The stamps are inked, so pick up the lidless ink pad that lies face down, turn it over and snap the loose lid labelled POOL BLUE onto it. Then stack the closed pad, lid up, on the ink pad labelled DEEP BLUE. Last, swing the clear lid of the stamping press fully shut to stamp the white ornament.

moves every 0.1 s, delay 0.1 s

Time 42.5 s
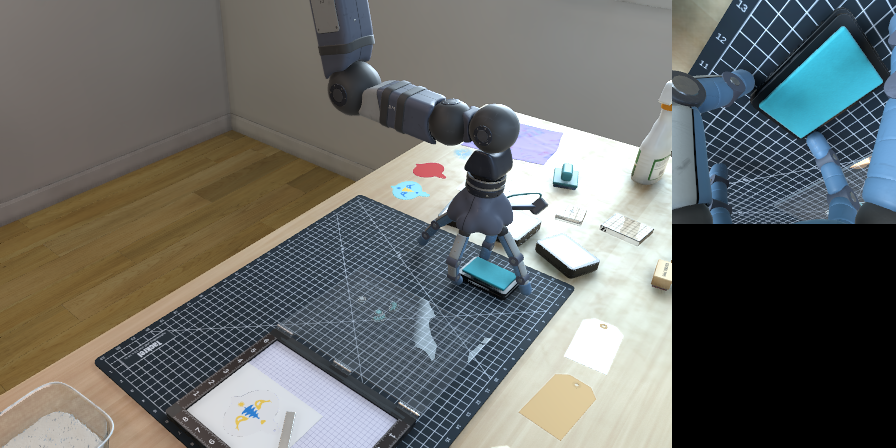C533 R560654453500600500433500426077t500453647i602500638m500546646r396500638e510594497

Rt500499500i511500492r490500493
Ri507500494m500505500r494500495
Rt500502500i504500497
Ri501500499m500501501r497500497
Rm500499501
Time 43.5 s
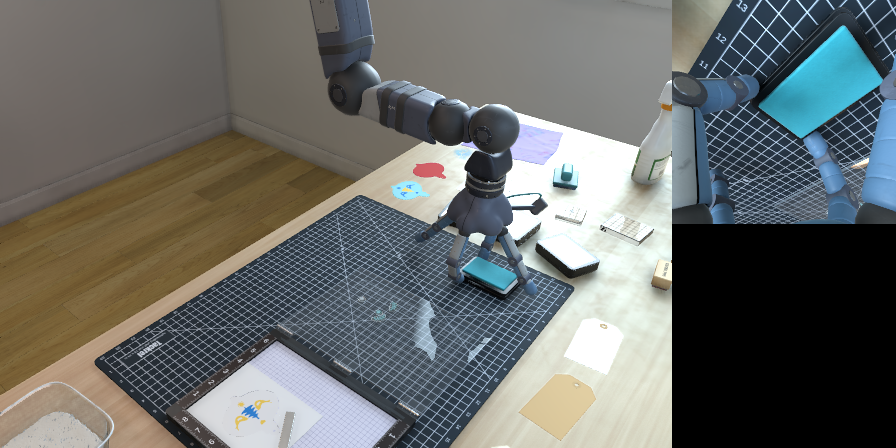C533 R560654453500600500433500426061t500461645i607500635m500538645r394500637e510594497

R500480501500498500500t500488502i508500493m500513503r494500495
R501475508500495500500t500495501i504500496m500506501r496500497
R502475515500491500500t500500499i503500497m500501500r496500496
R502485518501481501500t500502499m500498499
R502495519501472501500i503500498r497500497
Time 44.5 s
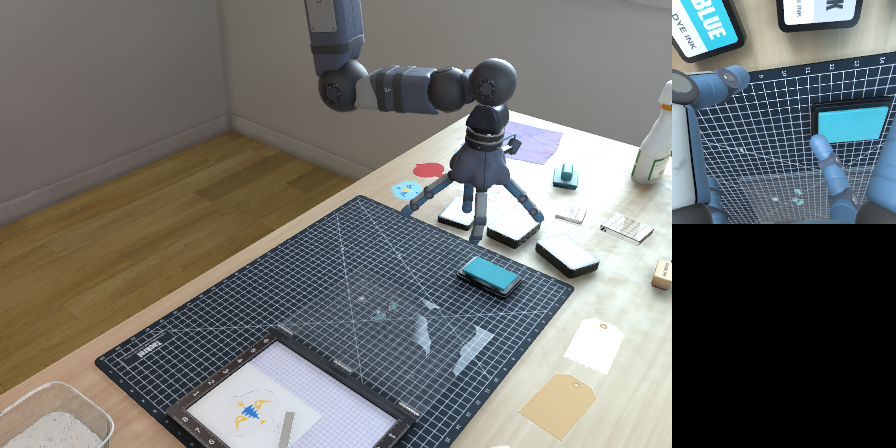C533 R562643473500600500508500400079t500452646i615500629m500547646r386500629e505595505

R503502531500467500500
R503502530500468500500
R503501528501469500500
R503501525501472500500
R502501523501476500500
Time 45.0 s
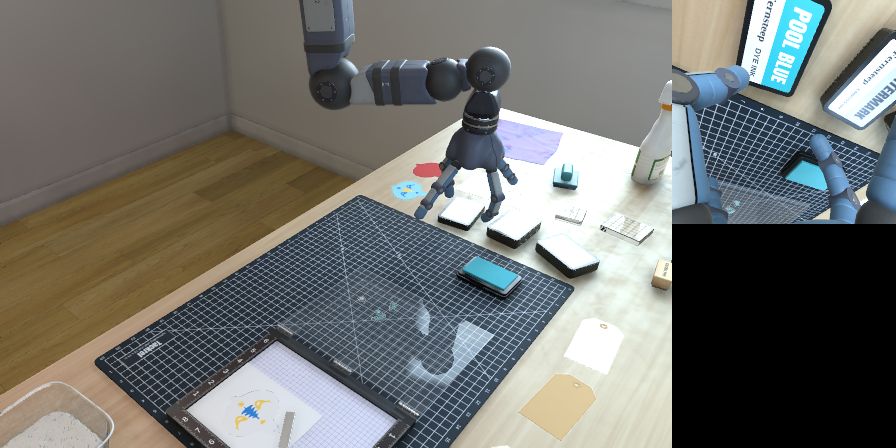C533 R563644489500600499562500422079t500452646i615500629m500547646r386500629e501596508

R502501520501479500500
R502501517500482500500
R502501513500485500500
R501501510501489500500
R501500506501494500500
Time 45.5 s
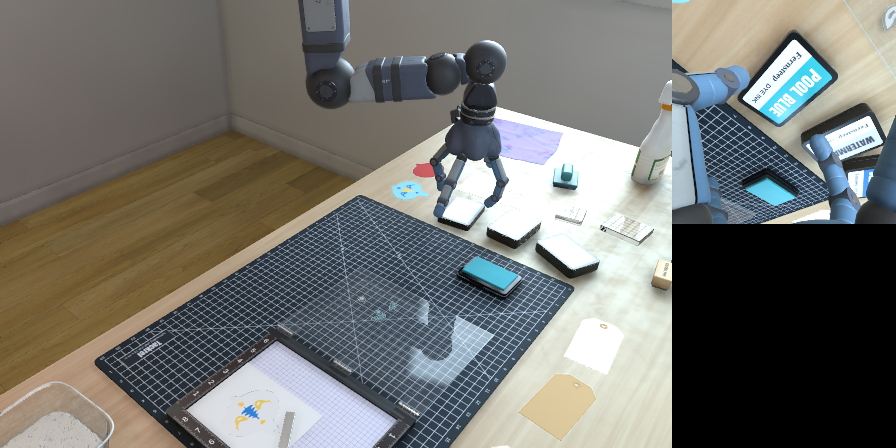C533 R564645497500600500584500445079t500452646i615500629m500547646r386500629e500596509

hold
hold
hold
R500508500
R500516500
R499519500
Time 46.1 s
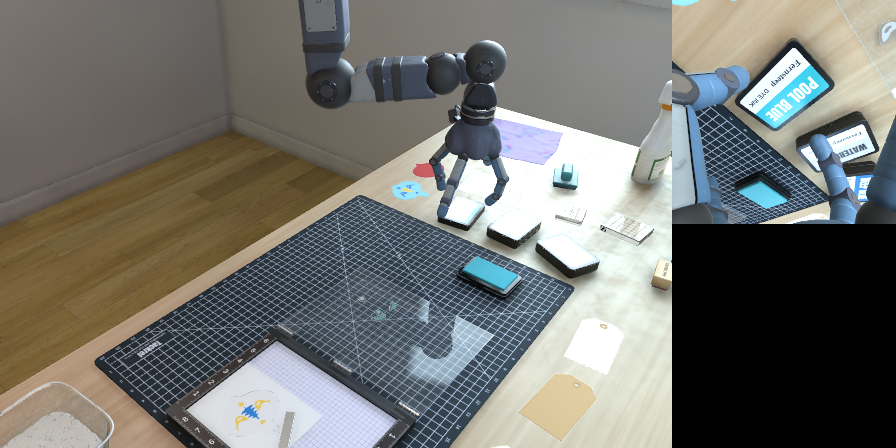C533 R564647498500600500585500447079t500452646i615500629m500547646r386500629e500596509

R499517499
R499514499
R500511500
R500506501
R500502500
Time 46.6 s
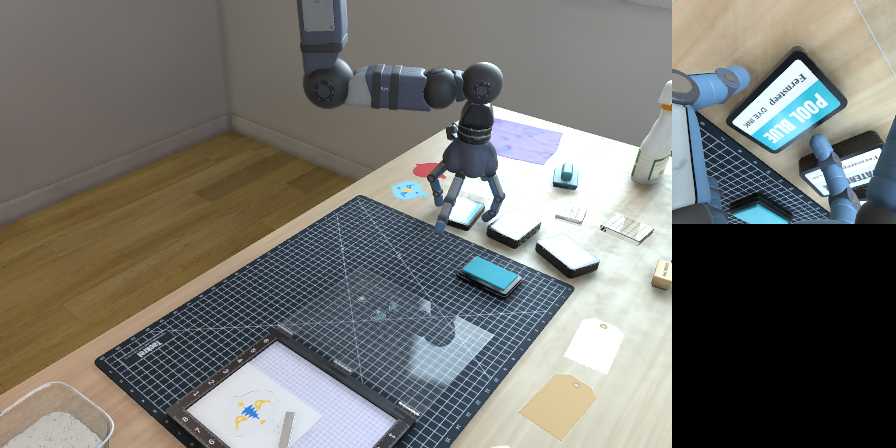C533 R564655498499600500585501447079t500452646i615500629m500547646r386500629e499596510

hold
R500500500
Rt500501500m500499500
Rt500505500m500495500
hold
Rt500504500m500495500
Rt500504500m500495500
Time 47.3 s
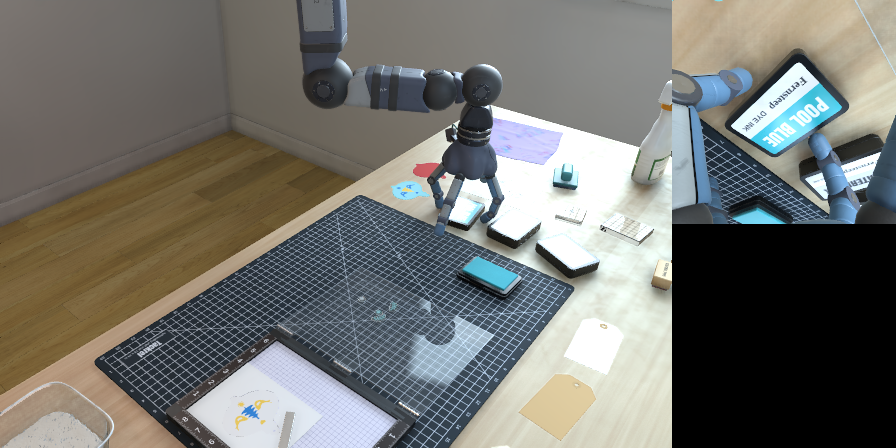C533 R564655498500600500585500447071t500456646i615500629m500544646r386500629e498596510

Rt500504500m500495500
Rt500504500m500495500
Rt500504500m500495500
Rt500501500m500499500
Rt500510497i497500503m500485495r502500502
Rt500519493i494500505m500471489r505500505
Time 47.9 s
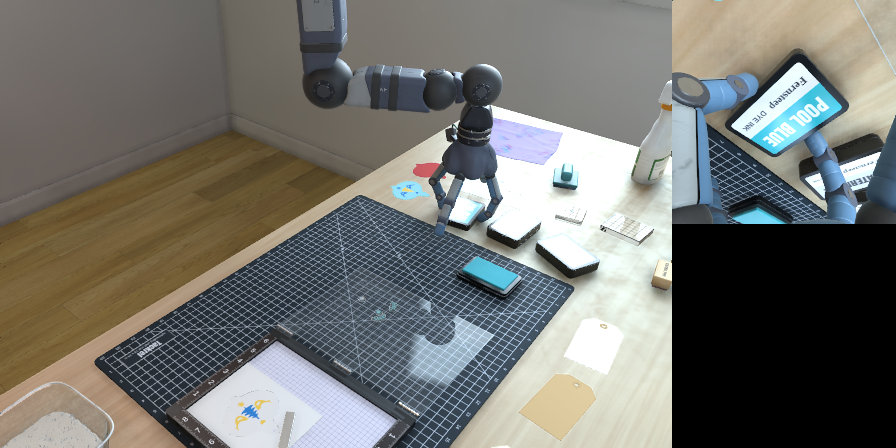C533 R564655498500600500585500447062t500461647i615500629m500539647r386500629e498596510

Rt500526490i494500505m500463483r506500505
R500498500i494500505r506500505
R500489500t500526490i494500505m500464484r506500505
R500478499i494500505r507500505
R500471492500501500500i493500505r507500505
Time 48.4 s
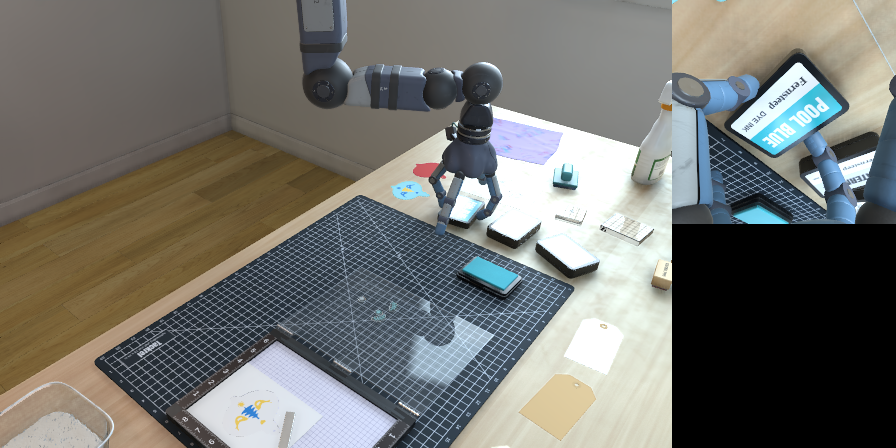C533 R564652498500600500585500447058t500462646i607500636m500537646r393500636e499596510

R501471485500505500500
R501481483500516500500r505500503
R500493483500528500500
R499499479500534501500i498500501r503500502
R500501473499535501500r504500502
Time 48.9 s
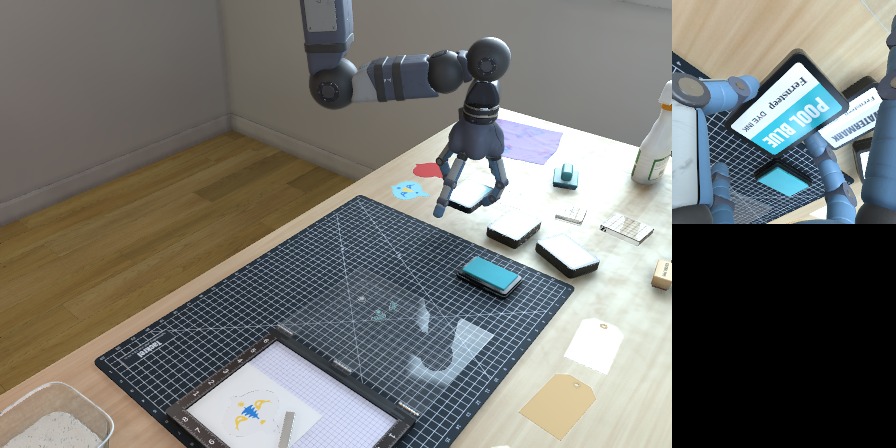C533 R564642490500600501565500424058t500462646i601500640m500537646r402500641e502596508

R501501469499535500500i498500501
R500500469500535500500i497500502r502500501
R500500470500535500500i497500502r502500501
R500500470499534500500
R500501471499533500500i499500500r502500501
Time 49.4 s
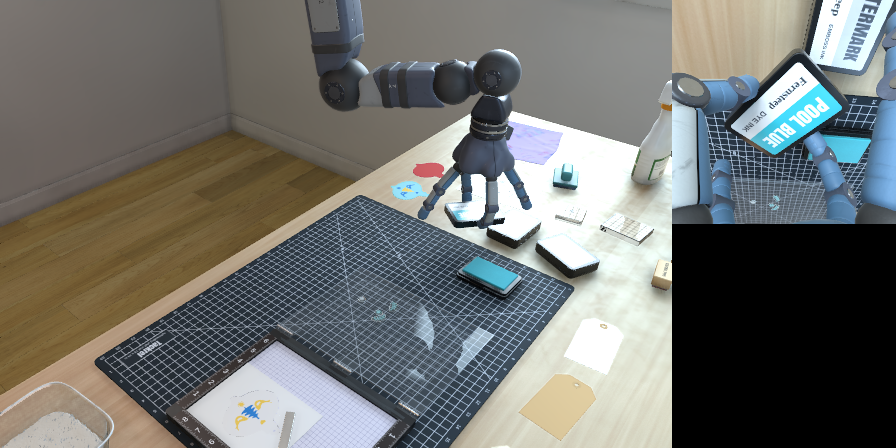C533 R564642473500600501504501400058t500462646i597500643m500537646r405500643e508595503

R500500472500531500500
R500500475500529500500
R500500477499526500500i498500501r501500500
R500500481499522500500i496500502
R500500483500518500500r502500500
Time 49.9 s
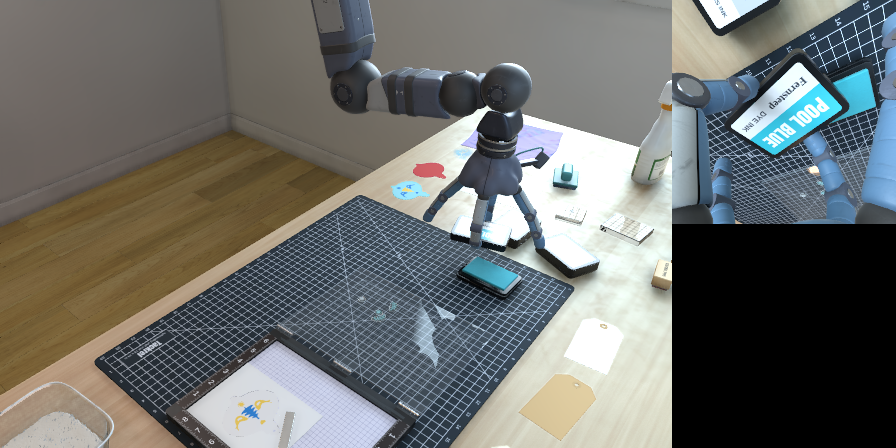C533 R565642459500600500451500413058t500462646i595500643m500537646r407500644e512593498

R500500487500515500500r503500501
R500500490499512500500
R500500495
R500500498500502500500i498500500
hold
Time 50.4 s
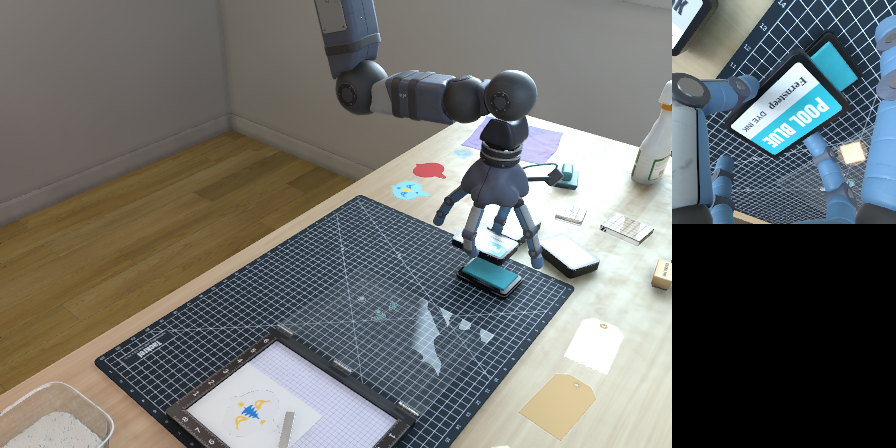C533 R565642454500600500434500425058t500462646i592500644m500537646r410500645e514593495

R500500500
R501500499
R502504496498500500500
R503508492497500501500
R504511491497500501500
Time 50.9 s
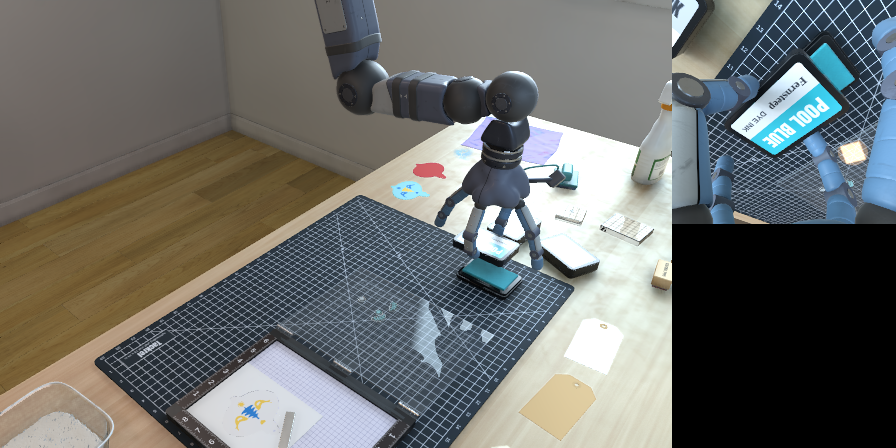C533 R565643453500600498434499425058t500462646i590500644m500537646r410500645e514592495

R504511490497500500500
R502512492497500500500
R502511493497500500500
R501509496
R501507498
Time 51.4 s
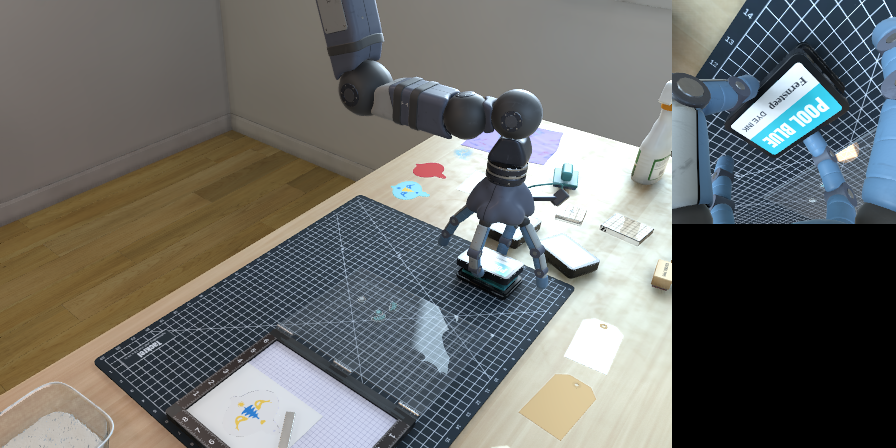C533 R567650448499600493434494425058t500462646i590500644m500537646r410500645e515592492

R500504497
R500502495
R500501496502500500500
R500502498504500499500
R500503499505500499500
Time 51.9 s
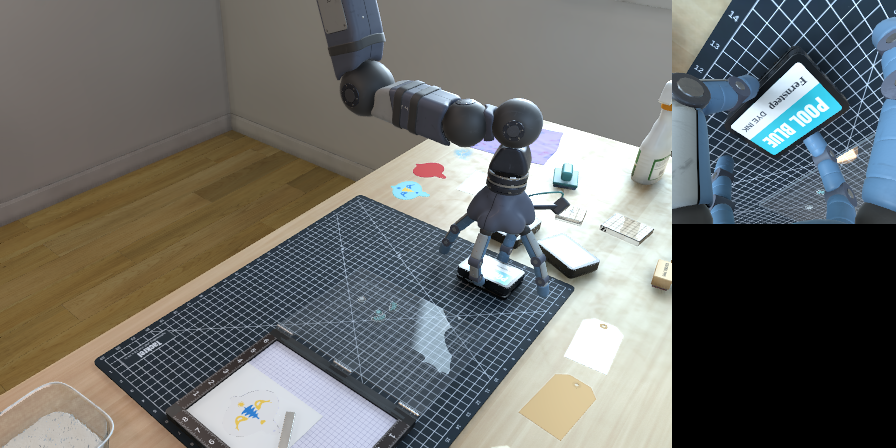C533 R567651446499600495434496425058t500462646i590500644m500537646r410500645e516591491

R500504499504500500500
R500504499502500500500
R499505500
hold
hold
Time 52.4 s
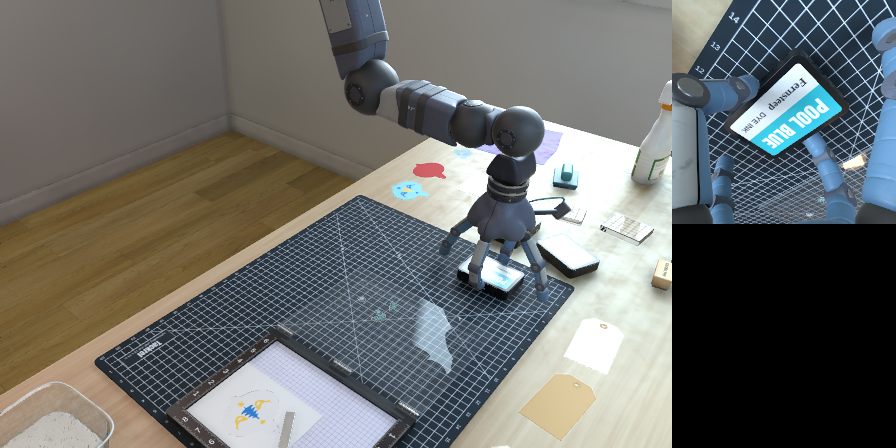C533 R567652446500600500434500425058t500463646i590500644m500537646r410500645e517591491

R499492500
R500480500
R508472501500496500500
R514473503500490500500
R514482503500479500500
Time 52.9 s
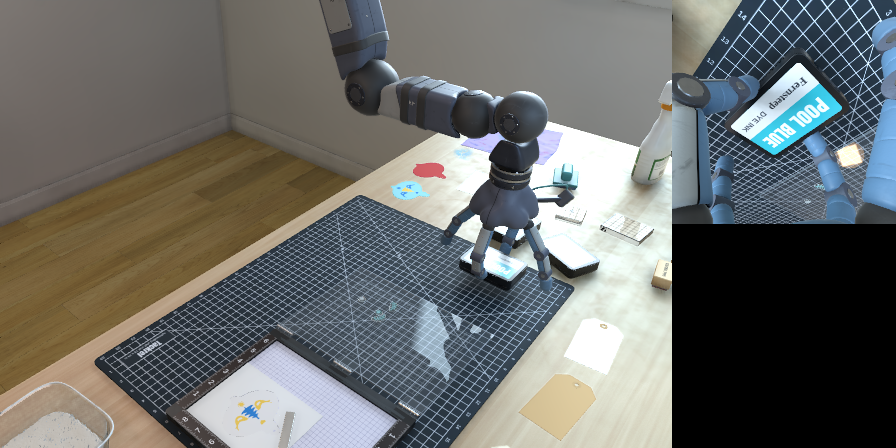C533 R569644447500600500437500422058t500463646i590500644m500537646r410500645e519590490

R510493502500470501500
R511499502500465501500
R514500503500463500500
R516500503500463499500
R517501504500464500500
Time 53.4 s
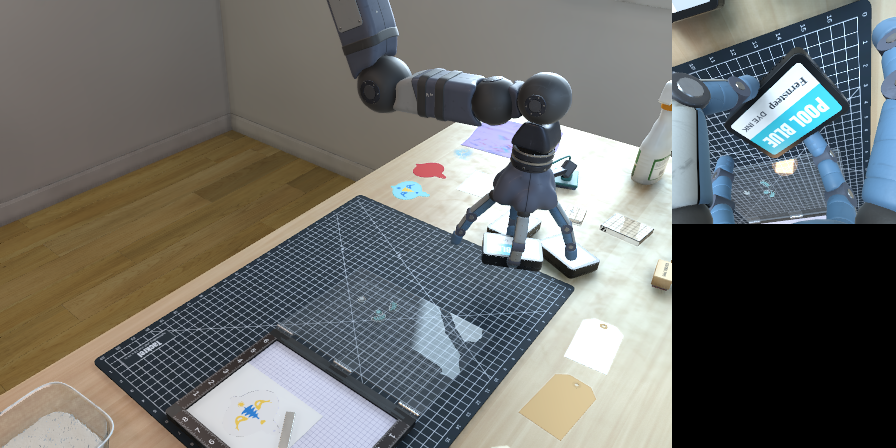C533 R576641448500600500492500400058t500463646i590500644m500537646r410500645e524588489

R518500504500464500500
R519499503500464500500
R518500504500464500500
R518500504500463500500
R517500504501463500500
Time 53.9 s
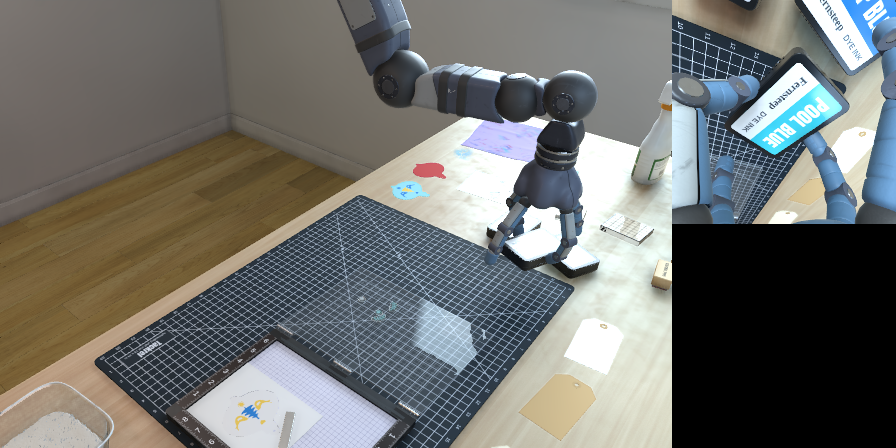C533 R586641450500600500557500418058t500463646i590500644m500537646r410500645e531585487

R518500503501464500500
R518500504500464500500
R518500504500464499500
R517500503500464499500
R517500504500465500500
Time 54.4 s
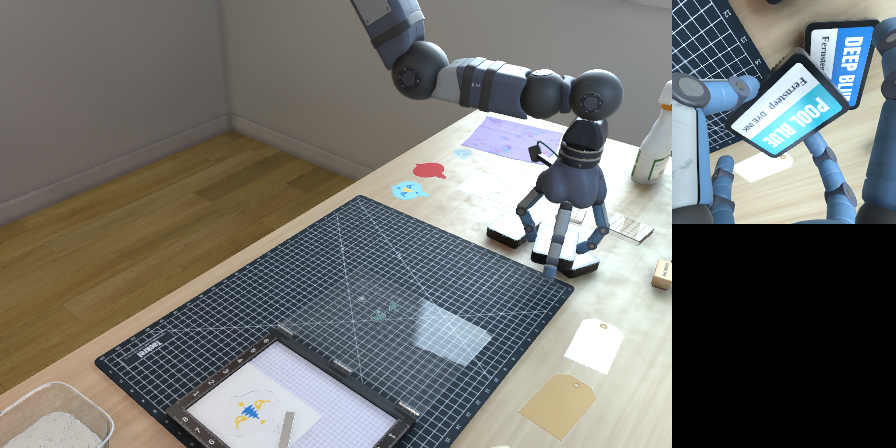C533 R595641453500600500596500473058t500463646i590500644m500537646r410500645e538581486

R515500503500468500500
R514499503500472500500
R512500503500476500500
R511500502500479499500
R508500501500484500500
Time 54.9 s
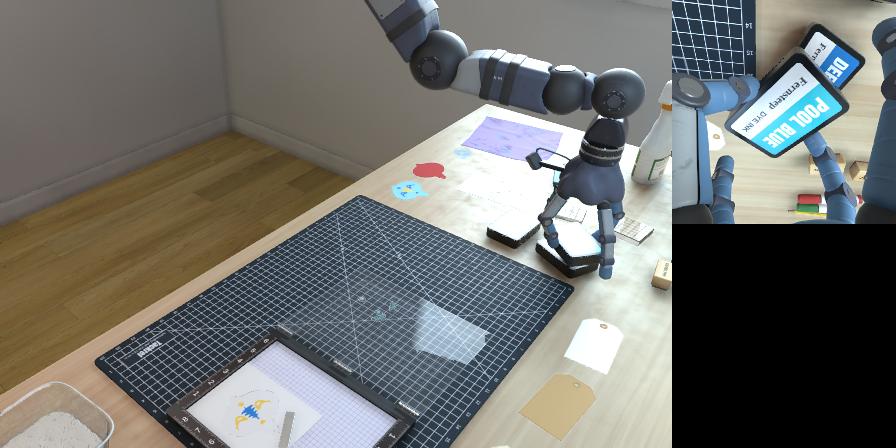C533 R603641454500600500596500526058t500463646i590500644m500537646r410500645e544576485

R506500501499488500500
R503500501499493500500
R500500501500497500500
hold
hold
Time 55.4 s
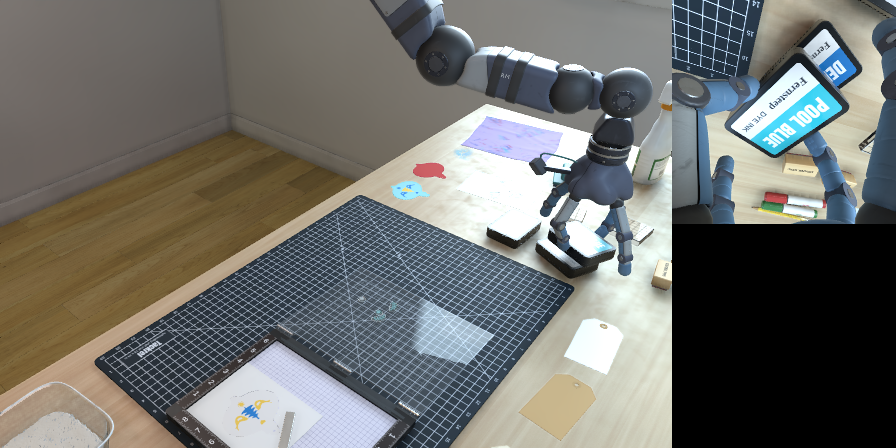C533 R605641455500600500591500541058t500463646i590500644m500537646r410500645e545575485

hold
R499503507
R498507515
R497511518
R497511513
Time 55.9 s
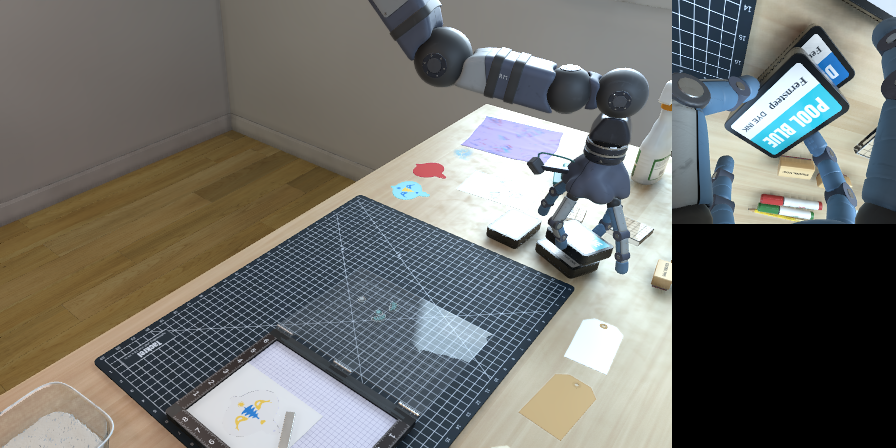C533 R604643459500600500591500541058t500463646i590500644m500537646r410500645e544578488

R498511508
R500510503
R500506500
hold
R500501500
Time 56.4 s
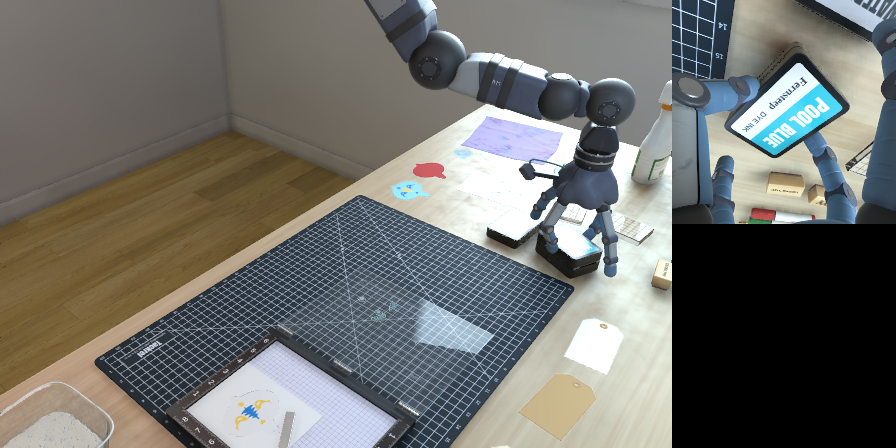C533 R604648462500600500591500541058t500463646i590500644m501537646r410500645e543578489

hold
Rt500520493i500500501m499472489
Rt500507498i500500501m500490497
Rt500499500i499500500m500500501
Ri499500500m500501500
Rt500499500
Rm500500499
Rt500497500i502500499m500503500r498500499
Rt500493500i510500495m500508500r491500495
Rt500491500i514500492m500509500r486500492
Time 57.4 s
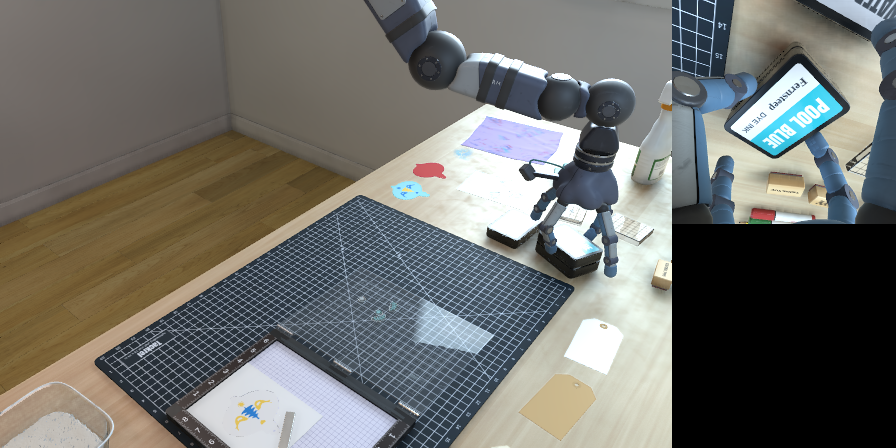C533 R604648462500600500591500541068t500457646i592500644m501542646r408500644e543578489

Rt500495500i514500492m500506500r486500492
Rt500498501i512500492r488500492
Ri509500493r491500493
R500499500i508500494r492500494
R500492500
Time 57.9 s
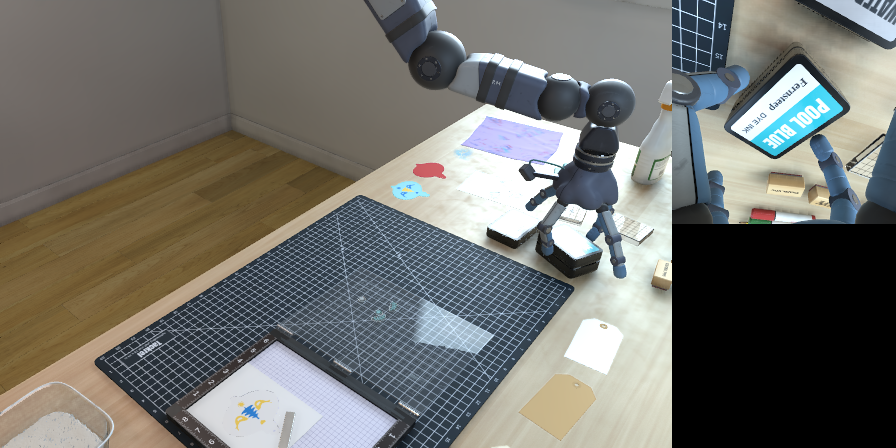C533 R604648462500600500591500541079t500452647i610500633m501547646r390500633e543578489

R500484500
R500479500i503500498r497500498
R500480500
R500488500i501500499
hold
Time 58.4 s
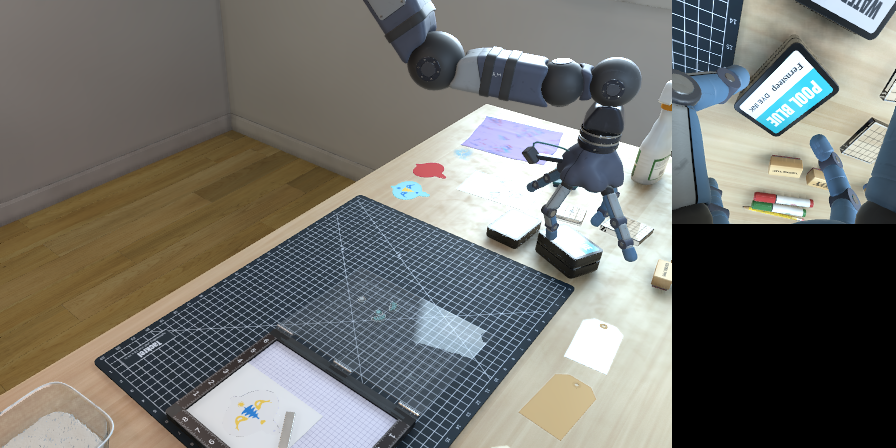C533 R604639462500600500591500541079t500452647i615500629m501547646r385500629e543579489

hold
hold
B498499500
B493495500
B485489500
B477484500
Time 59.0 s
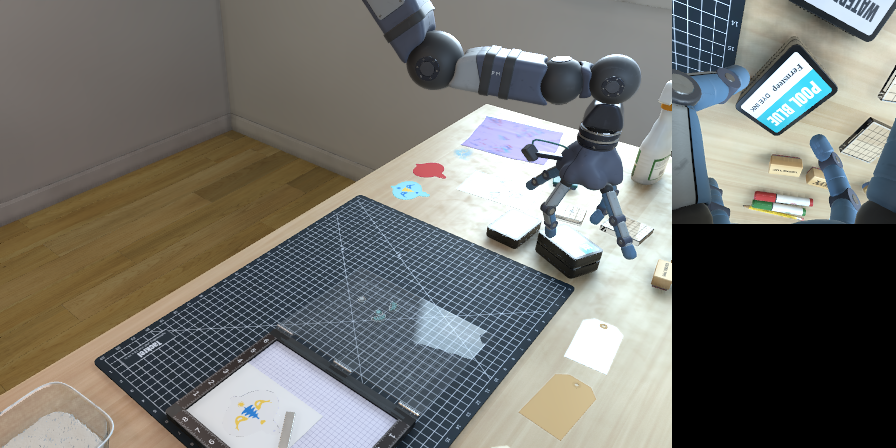C533 R602639462500600500591500541079t500452647i614500629m501547646r385500629e539579489

B469479500
B463474500
B457470500
B452467500
B448465500
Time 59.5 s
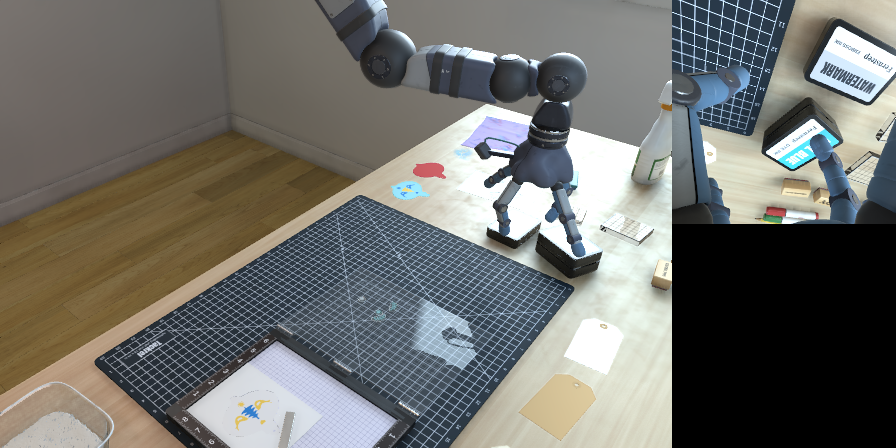C533 R578639464500600500591500541079t500452647i614500629m501547646r385500629e514579491

B446463500
B445461500
B444460500
B444461501
B446463501
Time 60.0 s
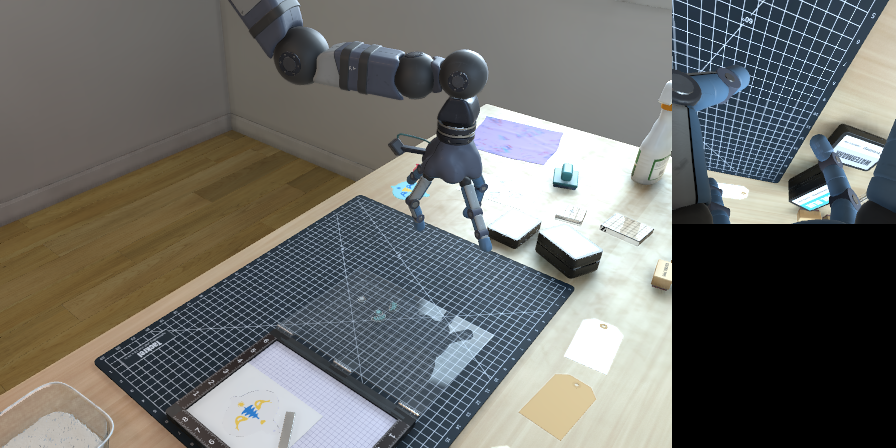C533 R542639467500600500591500541079t500452647i614500629m501547646r385500629e477579494

B449465500
B453467500
B457471500
B463475500
B470479500
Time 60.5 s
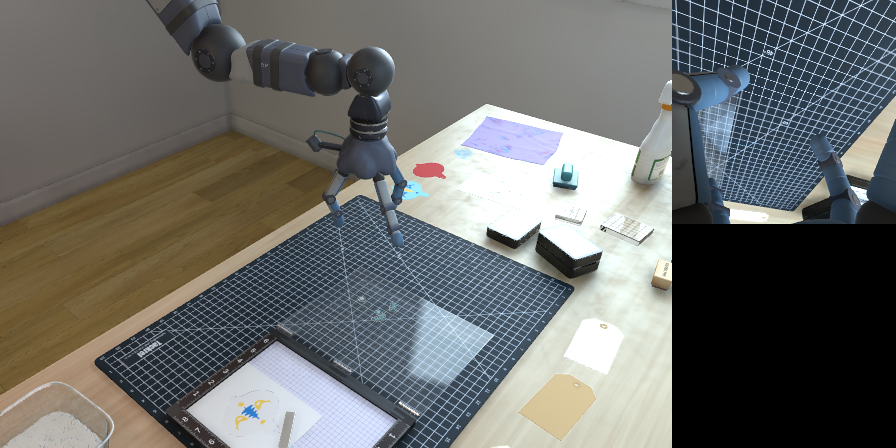C533 R510639470500600500591500541079t500452647i614500629m501547646r385500629e447579497

B478484500
B485490500
B493495500
hold
hold
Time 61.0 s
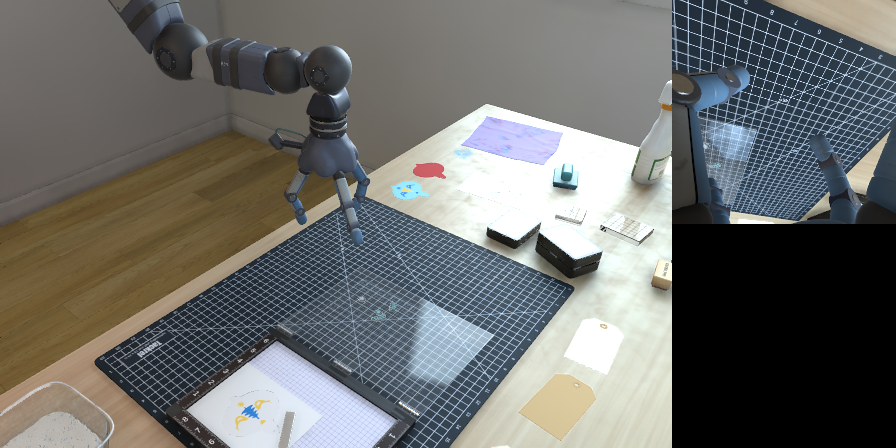C533 R499639470500600500591500541079t500452647i614500629m501547646r385500629e438579498

hold
hold
R498500495499506497500t500503500m499498501
R495500490498513494500t500506500m499495501
R492501487497518492500t500509500m500491501
